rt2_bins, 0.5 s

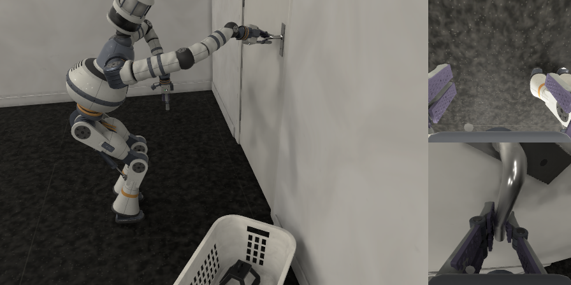R 770 -54 990, 87 35 -34, -14 -48 -87, 14. L 280 330 504, 0 0 -100, 0 -100 0, 120. Camera 183 -1819 1533, 15 84 -52, 98 -18 -1

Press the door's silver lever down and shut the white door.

0 127 134 149 196 128 129 255 128 128 128 128 128 128 0
